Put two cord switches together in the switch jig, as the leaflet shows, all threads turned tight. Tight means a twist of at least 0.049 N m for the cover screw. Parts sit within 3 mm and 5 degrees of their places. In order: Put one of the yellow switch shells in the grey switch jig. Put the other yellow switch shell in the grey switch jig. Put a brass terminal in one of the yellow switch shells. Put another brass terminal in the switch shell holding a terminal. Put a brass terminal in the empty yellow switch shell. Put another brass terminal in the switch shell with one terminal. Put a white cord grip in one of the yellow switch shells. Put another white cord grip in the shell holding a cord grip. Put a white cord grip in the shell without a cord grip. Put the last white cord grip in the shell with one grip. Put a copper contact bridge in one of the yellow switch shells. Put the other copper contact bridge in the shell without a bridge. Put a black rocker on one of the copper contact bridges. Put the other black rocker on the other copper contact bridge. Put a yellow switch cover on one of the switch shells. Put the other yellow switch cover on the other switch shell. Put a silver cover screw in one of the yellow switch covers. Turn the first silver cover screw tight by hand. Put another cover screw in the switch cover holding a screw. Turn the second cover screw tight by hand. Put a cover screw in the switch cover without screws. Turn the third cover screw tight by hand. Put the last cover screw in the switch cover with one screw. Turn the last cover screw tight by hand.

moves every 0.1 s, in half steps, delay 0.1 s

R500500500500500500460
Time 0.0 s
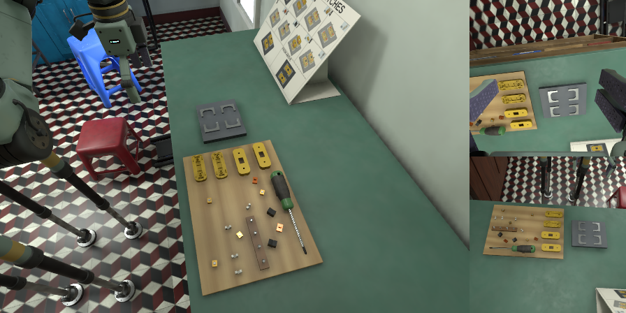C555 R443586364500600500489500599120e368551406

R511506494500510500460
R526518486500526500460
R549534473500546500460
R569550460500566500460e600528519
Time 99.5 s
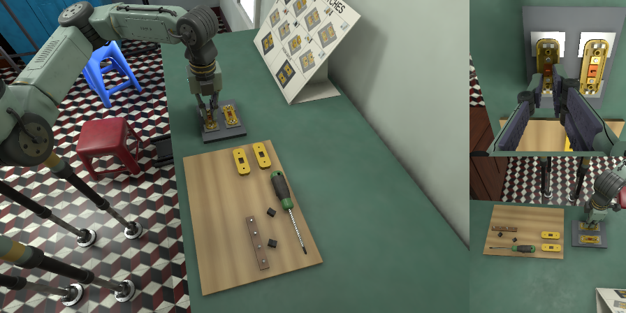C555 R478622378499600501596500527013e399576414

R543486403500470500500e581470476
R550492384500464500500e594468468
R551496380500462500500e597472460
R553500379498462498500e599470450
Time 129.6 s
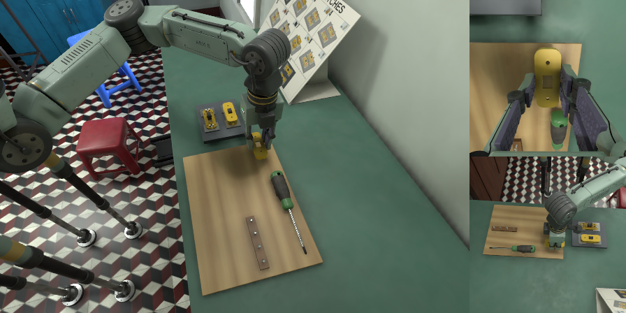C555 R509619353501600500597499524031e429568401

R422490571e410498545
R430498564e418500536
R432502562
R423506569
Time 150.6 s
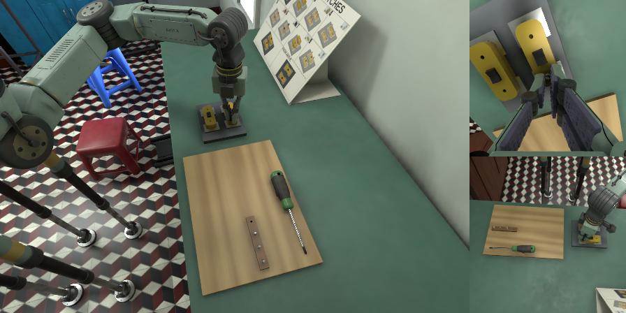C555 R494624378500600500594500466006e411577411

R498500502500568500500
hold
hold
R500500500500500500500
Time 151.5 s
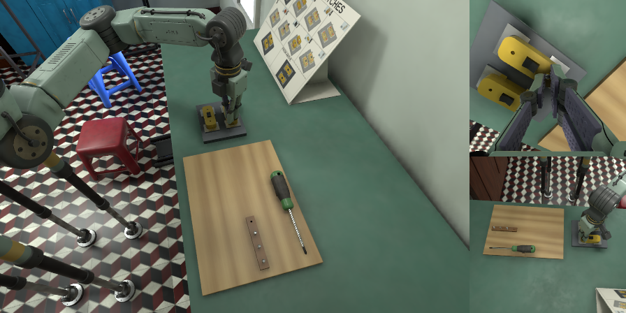C555 R494624378500600500585500447011e411577411

R506500499500386500500
R506500501500386500500e501480496
R506500501500400500488
R502500500500478500500e500490498
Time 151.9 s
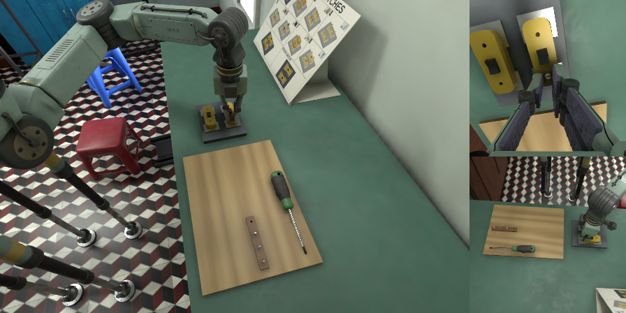C555 R495624378500600500597500523011e411573411

R496500499500566500500
R494500499500614500500e499520504
R494500501500624500500
R494500501500624500500e497518504
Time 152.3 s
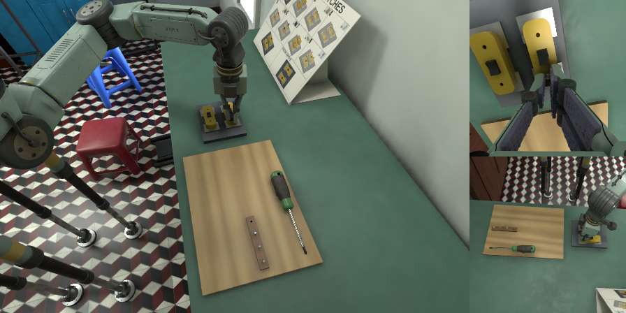C555 R494624378500600500598500480006e411577411

R493500503500608500510
R498500500500526500506
R502500498500438500500e500488498
R507500497500386500500
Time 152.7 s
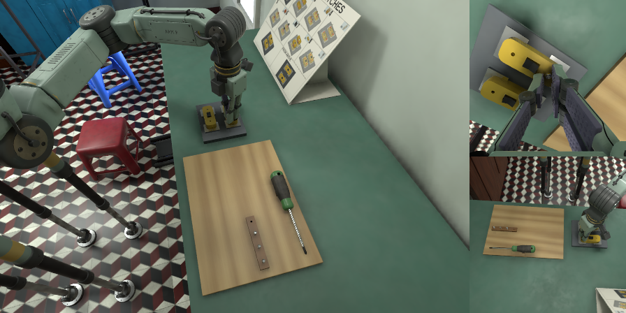C555 R493624378500600500580500440013e411578411

R506500499500376500500e501476496
R508502499498376500500
R506500501500390500488e501478496
R502500500500472500500
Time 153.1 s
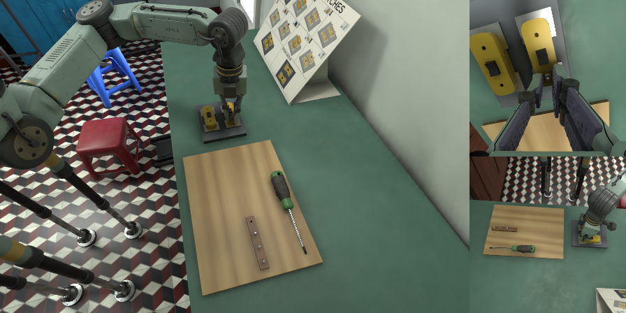C555 R495624377500600500598500520011e411574411

R496500499500560500500e500510502
R494500499500616500500e499522504
R494500501500626500500e497518504
R493500503500624500500
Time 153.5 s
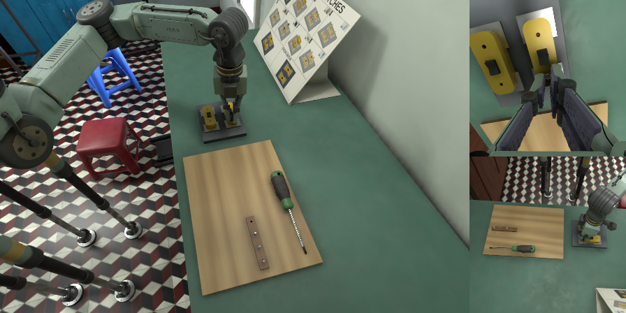C555 R494624378500600500598500480006e411576411

R493500503500608500510e495514503
R498500500500530500506
R502498498500438500500e505488497
R507500497500386500500e507482495
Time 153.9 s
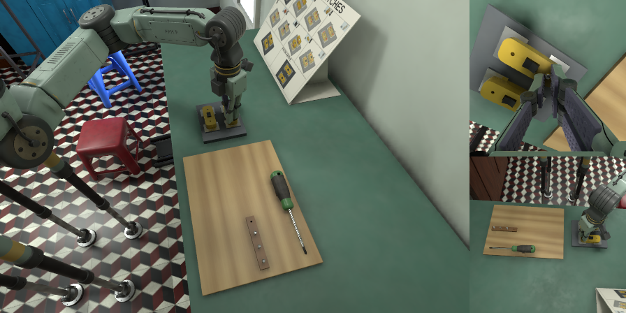C555 R493624378500600500579500439012e411578411

R506500499500374500500
R506500499500374500500e501478496
R506500501500388500488
R502500500500472500500e500490498
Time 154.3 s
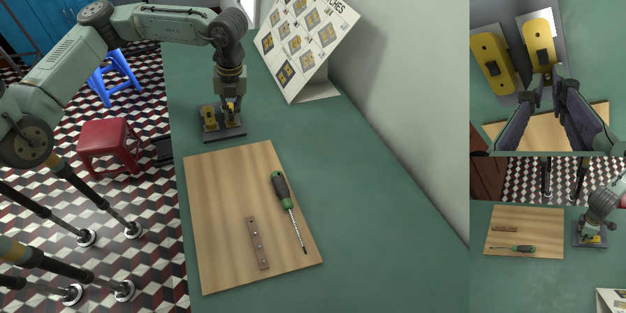C555 R495624377500600500598500522011e411573411

R498502500500564500500
R494500499500616500500e495520505
R494500501500624500500
R493500503500628500500e497518504
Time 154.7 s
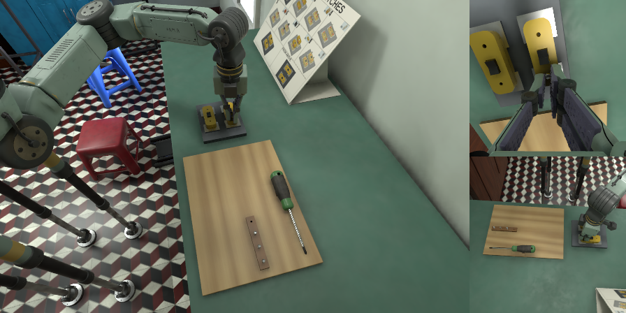C555 R494624377500600500598500481006e411576411

R495500503500612500510
R498500502500528500506
R502500498500436500500e500488498
R507500497500384500500
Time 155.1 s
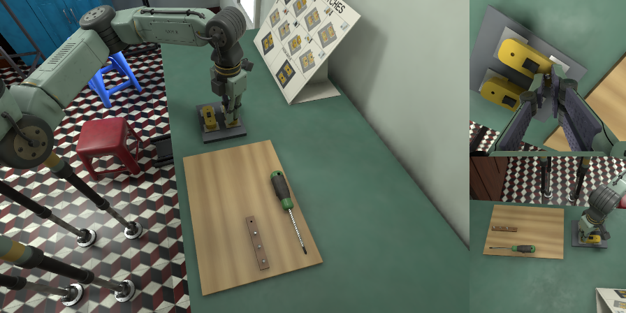C555 R493624378500600500580500440012e411578411

R507500497500376500500e505476495
R506502499498374500500
R506500501500388500488e501478496
R502500500500466500500
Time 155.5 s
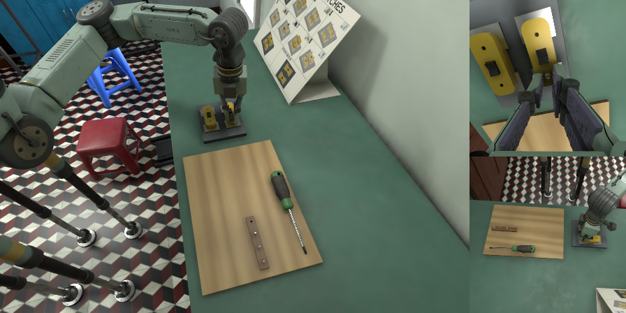C555 R495624377500600500598500521011e411574411

R498500500500554500500e502506500
R494500499500604500500
R494500501500612500500e497518504
R494500501500616500500
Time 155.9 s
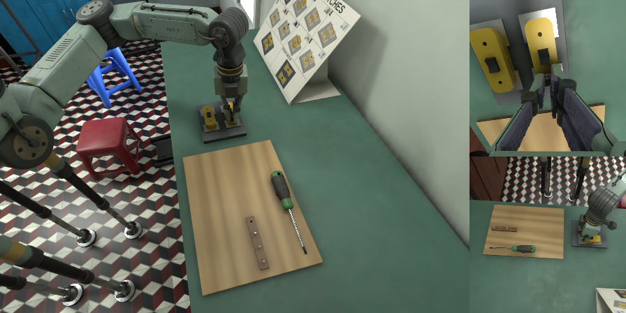C555 R494624377500600500599500486006e411576411

R495500503500608500500e495512503
R496500501500570500500
R498500502500526500500
R500500500
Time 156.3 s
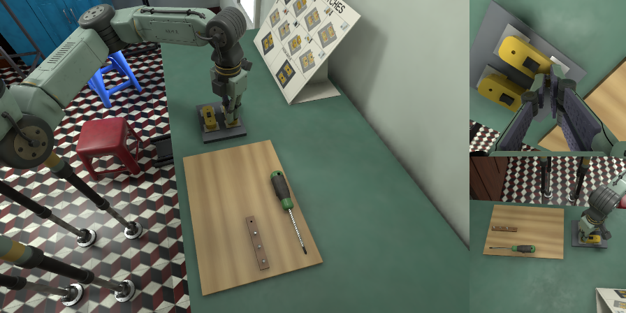C555 R493624378500600500574500432006e410578412

hold
R500500500500494500510
R502498498500456500506
R505500497500414500500e505488497
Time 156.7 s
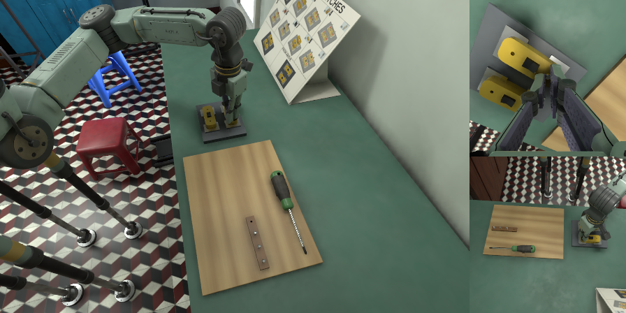C555 R493624378500600500576500435010e411578411

R507500497500390500500
R506500499500386500500e503480496
R506502501500386500500
R506500501500402500488e501480496
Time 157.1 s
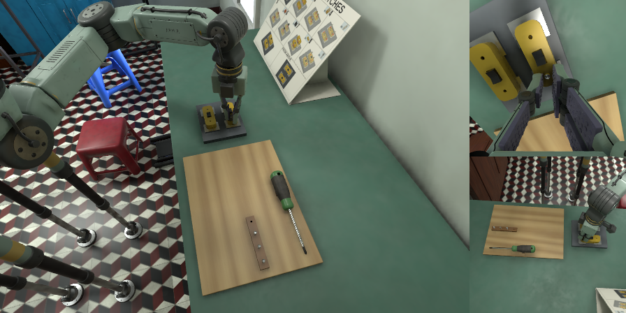C555 R495624377500600500600500504012e411575411

R500500500500480500500
R496500499500564500500e498508502
R494500499500614500500
R494500501500624500500e499522504
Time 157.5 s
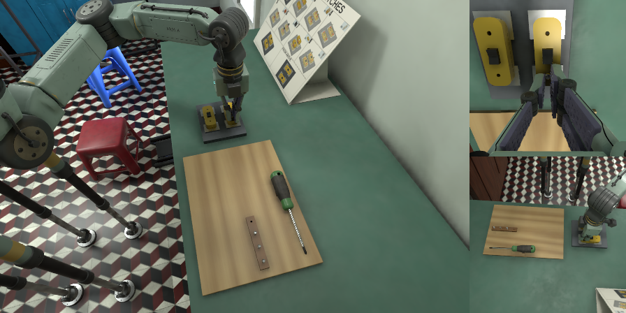C555 R494624377500600500600500503006e411576411

R493500503500628500500e497518504
R493500503500610500510
R498500500500526500506e500502500
R502500498500438500500
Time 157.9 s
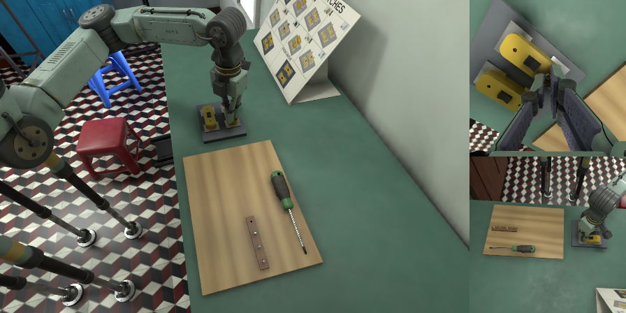C555 R493624378500600500572500431010e411579412

R507500497500386500500e503480496
R506500499500376500500
R508500499500374500500e505476495
R506500501500390500488e501478496
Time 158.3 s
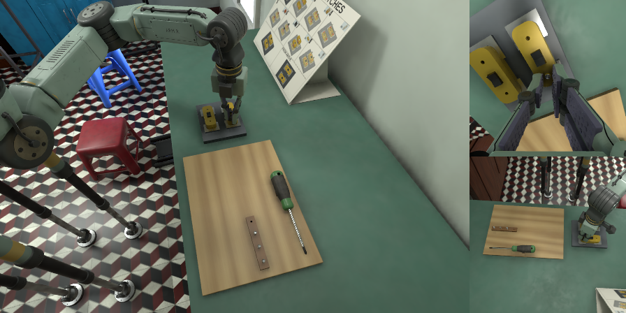C555 R494624378500600500600500501012e411575411

R502500500500474500500
R496500499500562500500e500512502
R494500499500614500500
R492500501500626500500e497518504
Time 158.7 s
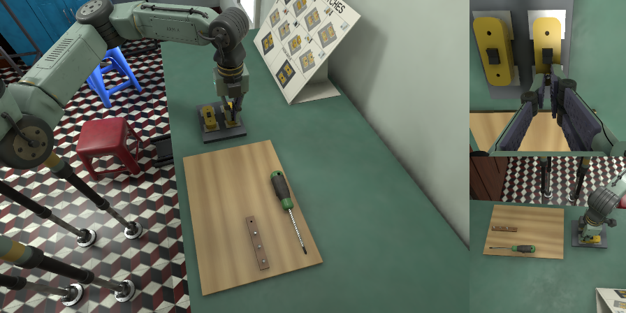C555 R494624377500600500600500502006e411576411

R493500503500626500500e497518504
R495500503500610500510
R500500500500528500506e502506500
R502500498500438500500e500486498
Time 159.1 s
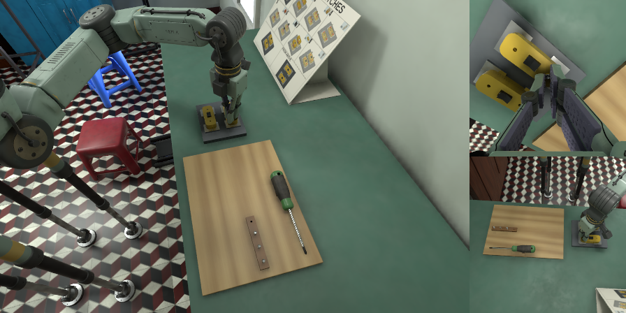C555 R493624378500600500572500431008e411579412

R505500497500386500500
R506500499500376500500e503482496
R508500499500374500500e505478495
R506500501500390500488e501478496
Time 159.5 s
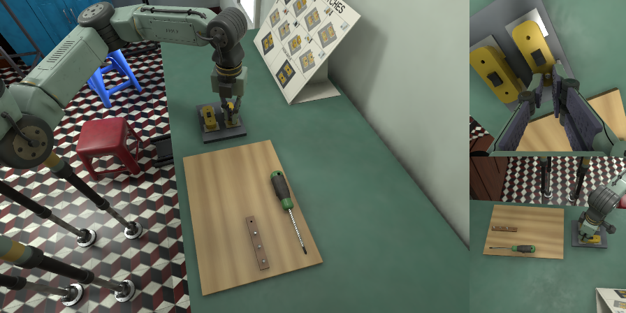C555 R494624378500600500600500500012e411575411

R502500500500472500500
R496500499500562500500e500512502
R494500499500616500500e497518504
R492500501500624500500
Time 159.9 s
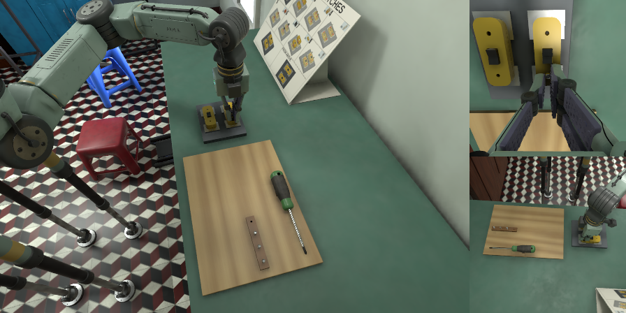C555 R494624377500600500600500502006e411576411

R493500503500624500500e497520504
R495500503500612500510
R500500502500528500506e500500500
R502500498500438500500
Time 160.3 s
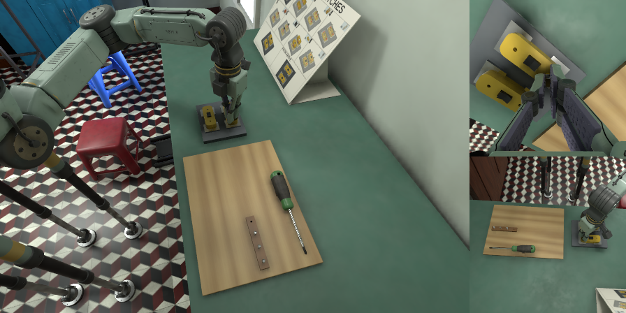C555 R493624378500600500572500431009e411579412

R505500497500386500500e503480496
R507500497500374500500
R508500499500374500500e505476495
R506500501498388500484e501478496
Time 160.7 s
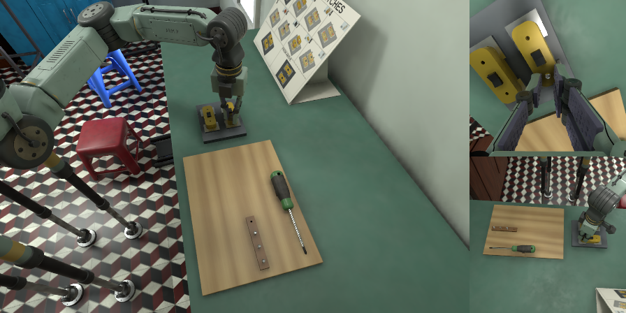C555 R494624377500600500600500500015e411575411

R502500500500466500500
R496502499500554500500
R494502499500604500500e497516504
R494500501500616500500
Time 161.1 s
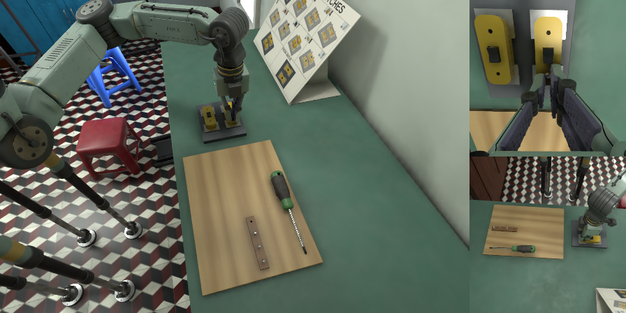C555 R494624377500600500600500507006e411576411

R493500503500616500500e497518504
R495500503500608500500
R496500501500568500500
R498500500500530500500
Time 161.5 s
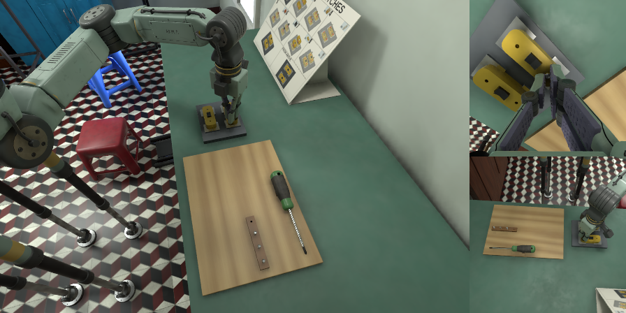C555 R493624378500600500577500436005e411579412

R500500500e498494500
hold
hold
R502500498500454500510
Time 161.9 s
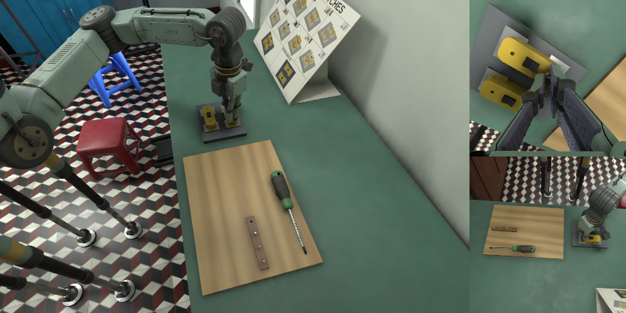C555 R493624378500600500573500432005e411579412

R505500497500410500506e505486497
R507502497500388500500
R506500499500388500500e503480496
R506502501500384500500
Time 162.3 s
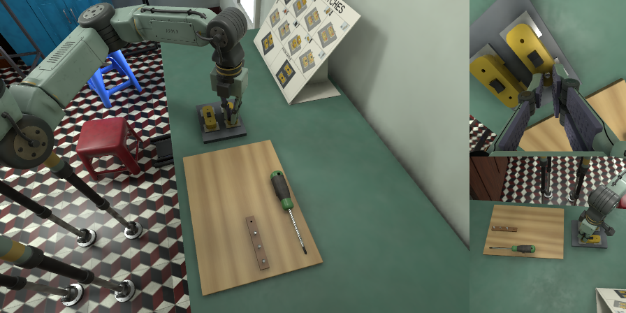C555 R494624377500600500599500484012e411576411

R506500501500402500488e501480496
R502500500500478500500
R496500499500564500500e498508502
R494500499500616500500
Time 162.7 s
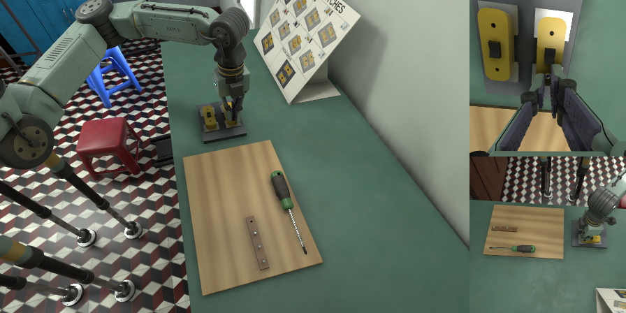C555 R495624378500600500597500523006e411575411

R492500501500626500500e497518504
R493500503500624500500e497516504
R493500503500610500510
R498500502500528500506
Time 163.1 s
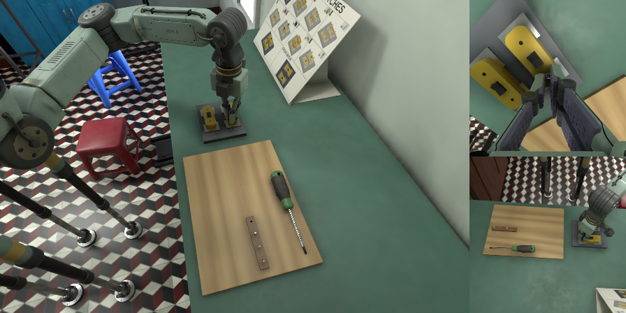C555 R493624378500600500581500441006e411579412

R504500499500438500500e500488498
R507500497500386500500
R507500497500376500500e501476496
R506500499500374500500
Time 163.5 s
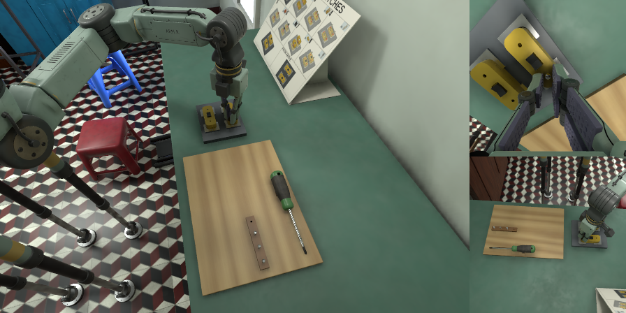C555 R494624377500600500597500477012e411576411

R506500501500388500488e501478496
R502500500500474500500
R498500500500564500500
R494500499500614500500e499522504
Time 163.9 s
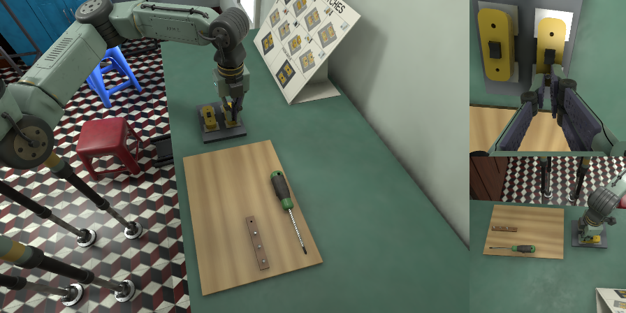C555 R495624378500600500597500523006e411575411

R494500501500626500500e497516504
R493500503500626500500
R493500503500608500510e500516502
R498500502500530500506
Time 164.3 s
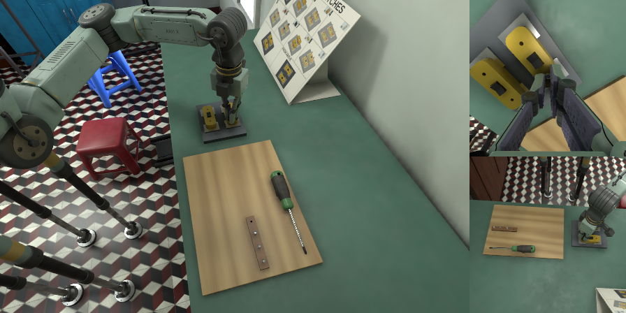C555 R493624378500600500580500441006e411579412

R502500498500438500500e500486498
R507500497500386500500
R507500497500374500500e503480496
R506502499500374500500e501478496
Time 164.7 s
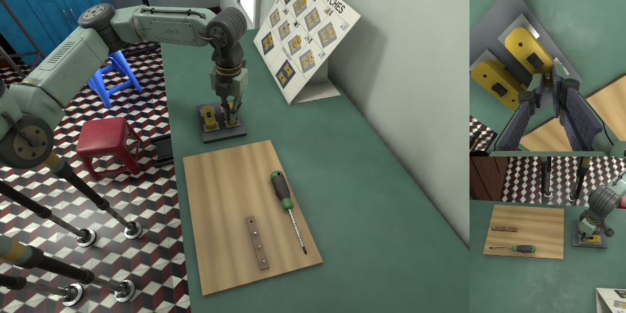C555 R494624378500600500598500478012e411576411

R506500501500390500488
R502500500500472500500
R498500500500564500500e500510502
R494500499500614500500
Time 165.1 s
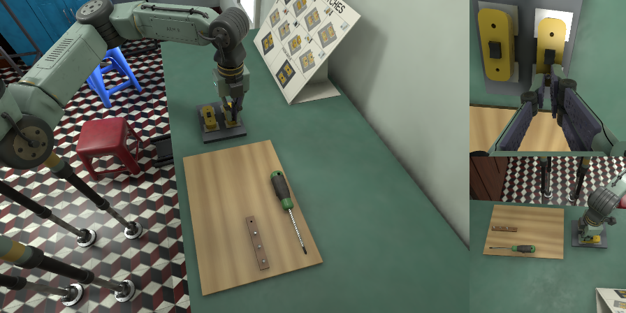C555 R495624378500600500598500522007e411575411

R494500501500624500500e497518504
R493502503500624500500e495514503
R493500503500608500510
R498500502500526500506
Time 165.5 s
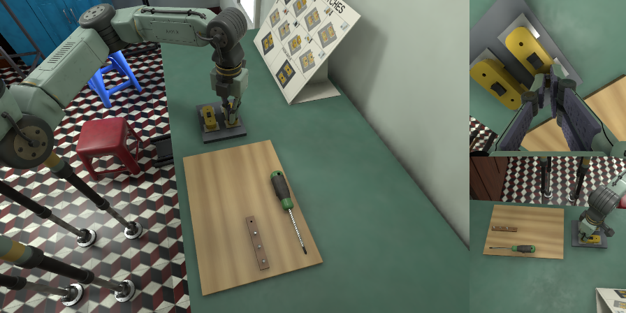C555 R493624378500600500580500440006e411579412

R504500499500438500500e502492498
R507500497500386500500
R507500497500374500500e503480496
R506500499500372500500e501476496
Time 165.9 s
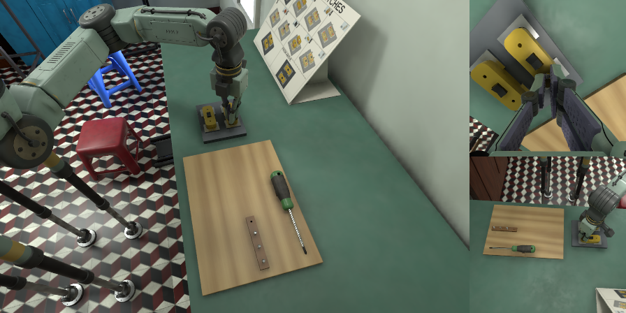C555 R494624378500600500598500478006e411577411

R506500501500390500495
R502500500500466500488
R498502500500554500500e498506502
R494502499500602500500
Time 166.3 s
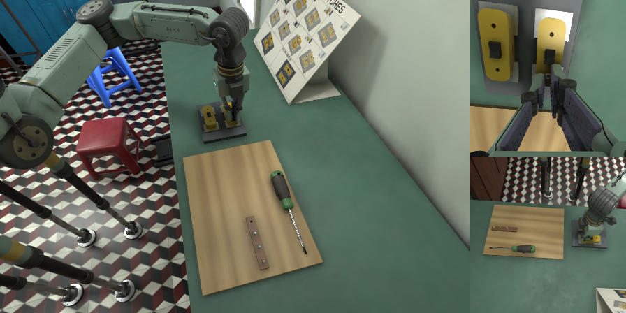C555 R495624378500600500597500524006e411575411

R494500499500614500500e497518504
R494500501500616502500
R495500503500606500500e500514502
R498500502500568500500
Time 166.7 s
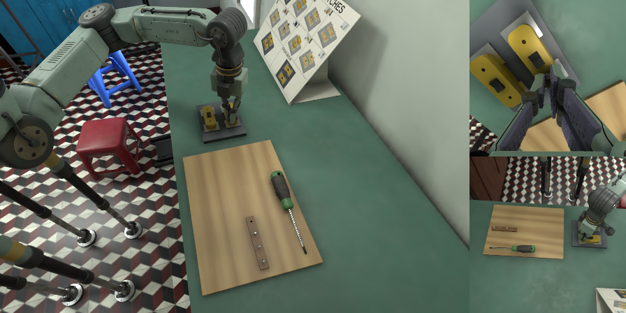C555 R493624378500600500586500448006e411579411

R498500502500528500500
R500500500
hold
R500500500500492500510
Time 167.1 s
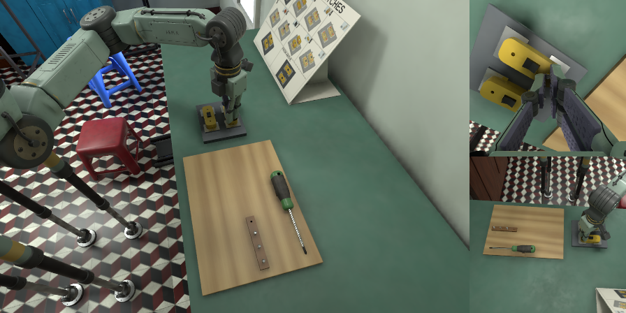C555 R493624378500600500573500431006e411579412

R502500498500454500506
R505500497500414500500e500486498
R507502497500390500500
R506502499500386500500e498480498
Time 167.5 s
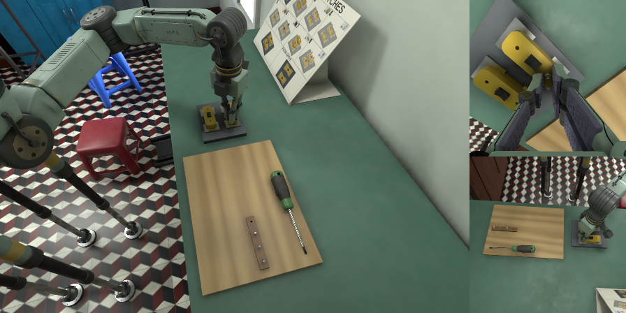C555 R494624377500600500594500465012e411577411

R506504501500386500500
R506502501500402500488e503484496
R502502500500478500500
R496502499500566500500e495510503
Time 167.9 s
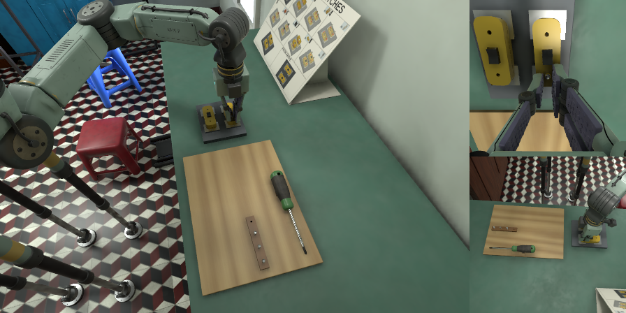C555 R495624378500600500594500535007e412575411

R494502499500614500500
R492502501500626500500e493518505
R493502503500628500500e495516503
R495502503500610500510
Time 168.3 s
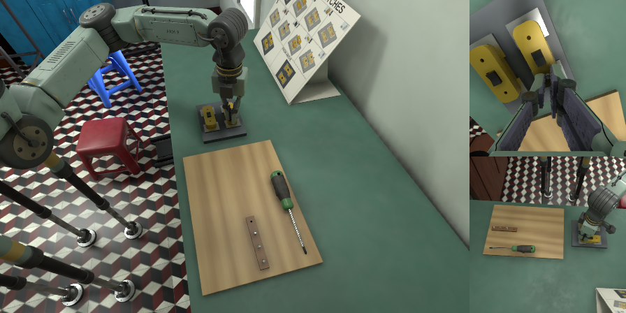C555 R494624378500600500591500459006e411578411

R500502502500528500506
R502502498500438500500e498490500
R505502497500386500500
R507504497500374500500e503480496
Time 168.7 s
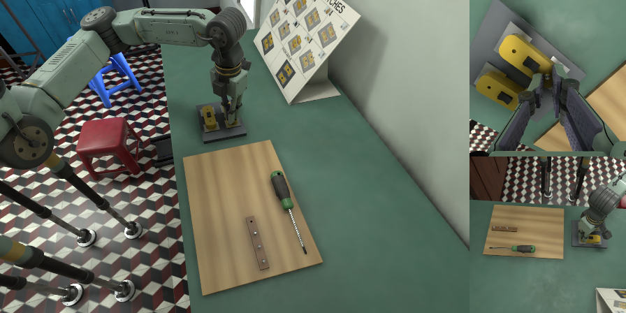C555 R494624378500600500590500457012e411577411

R508504499500374500500
R506502501500390500488e503482496
R502502500498470500500
R498502500498562500500e498506502
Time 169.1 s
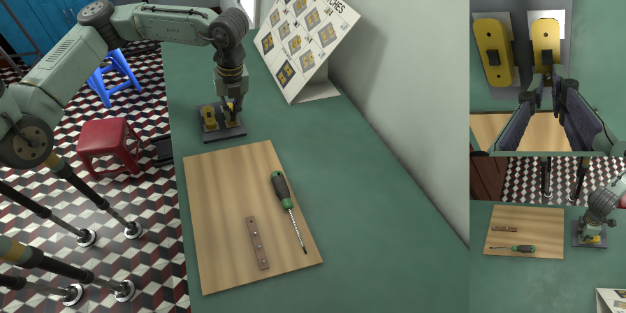C555 R495624378500600500594500534007e412575411

R494502499500616500500
R494502501500628500500e497518504
R493502503500628500500
R495502503500610500510e495514503
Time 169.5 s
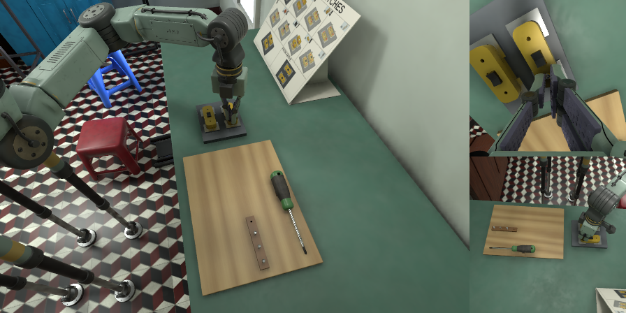C555 R494624378500600500592500460006e411578411

R498502502500528500506
R502502498500438500500
R507502497500386500500e505486497
R509502497500376500500e503478496
